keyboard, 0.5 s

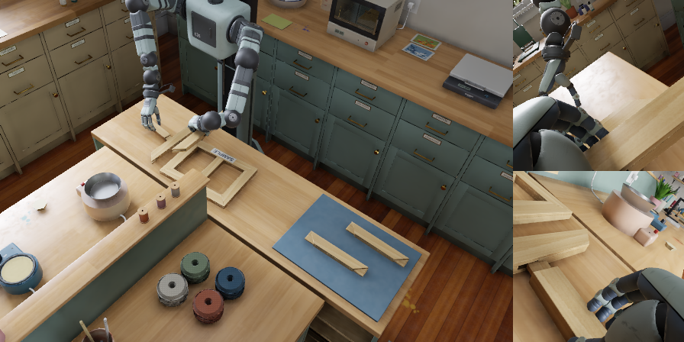R -346 1280 1425, 26 94 -21, -38 -10 -92, 29, tips 14 19 105, 18 61 105, 3 60 105, -11 59 102. L -143 1211 1333, 12 95 29, 80 8 -59, 34, tips 13 -14 105, 17 -60 105, 3 -60 105, -10 -60 102. Base. Camera 1303, 4 73 68, 100 -6 0

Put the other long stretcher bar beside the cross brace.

R> a4 r1 w4 q3 x14 L> x15 thumb 1 -3 -1 index 0 1 1 middle 0 -1 0 ring 0 -1 1
